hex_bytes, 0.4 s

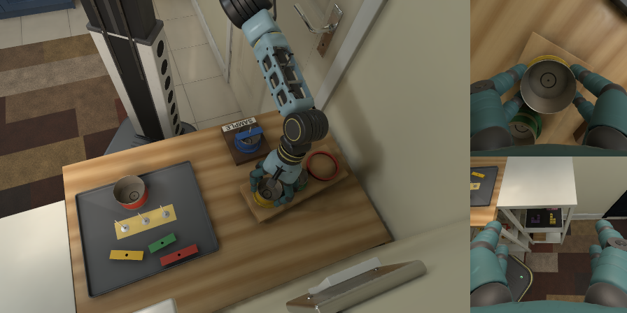R -732 486 365, 30 65 -70, -93 5 -35, 112, tips 19 -66 131, 19 66 131, -19 66 131, -19 -66 131. L 128 673 243, -19 94 -27, -84 -1 55, 50, tips 19 33 131, 19 -33 131, -19 -34 131, -19 34 131. Base. Camera 734, 6 89 45, 100 -6 0

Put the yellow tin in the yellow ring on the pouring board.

8008008008008008000008008008008008008008008008008008008008157FD7B98008008006208008A07F380075880180075A8018008B7802800800800
